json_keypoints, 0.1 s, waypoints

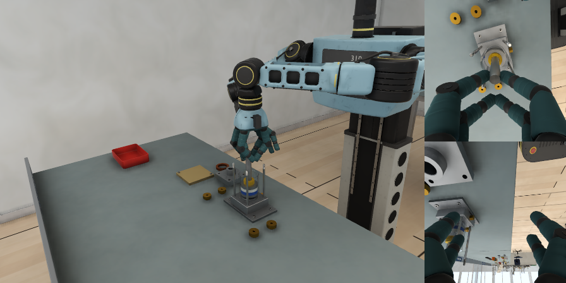R 393 -105 105, 8 57 -82, -99 14 0, 93, tips 19 -55 131, 19 55 131, -19 55 131, -19 -54 131. L 527 15 173, 0 0 -100, -96 27 0, 10, tips 18 12 131, 19 -14 131, -19 -5 128, -19 6 128. Base. Camera 1025 622 530, -49 -79 -37, -83 55 -6
{"right": {"points": [382.9, -172.9, 203.0, 448.9, -112.7, 104.7, 336.5, -96.6, 104.7], "thumb": [18.7, -54.9, 131.4], "index": [18.6, 54.8, 130.9], "middle": [-18.6, 54.6, 131.2], "ring": [-18.6, -54.4, 131.5]}, "left": {"points": [526.8, 14.7, 293.1, 512.4, 18.7, 173.1, 541.1, 10.8, 173.1], "thumb": [18.2, 12.4, 131.0], "index": [18.6, -13.6, 131.1], "middle": [-18.6, -5.2, 128.1], "ring": [-18.6, 5.7, 127.8]}, "base": [0.0, 0.0, 0.000]}

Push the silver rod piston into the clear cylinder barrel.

{"right": {"points": [382.7, -172.8, 203.1, 448.3, -112.6, 104.8, 336.5, -96.6, 104.9], "thumb": [18.7, -55.1, 131.3], "index": [18.6, 54.6, 131.5], "middle": [-18.6, 55.0, 131.1], "ring": [-18.6, -54.5, 131.4]}, "left": {"points": [526.4, 14.2, 289.3, 516.5, 17.5, 169.3, 535.8, 12.2, 169.3], "thumb": [18.2, -2.7, 124.6], "index": [18.6, 10.4, 119.1], "middle": [-18.6, 7.7, 121.0], "ring": [-18.6, -7.5, 120.8]}, "base": [0.2, 0.1, 0.000]}
